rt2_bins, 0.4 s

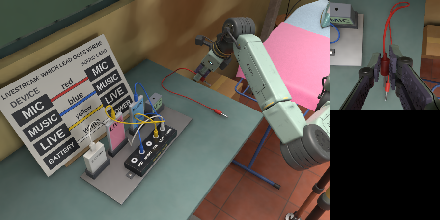R 656 182 172, 45 -5 -89, 9 -99 10, 13. Base. Camera 264 913 810, 42 -57 -71, -80 -60 1

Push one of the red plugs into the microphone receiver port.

0 158 161 162 126 43 146 254 128 128 128
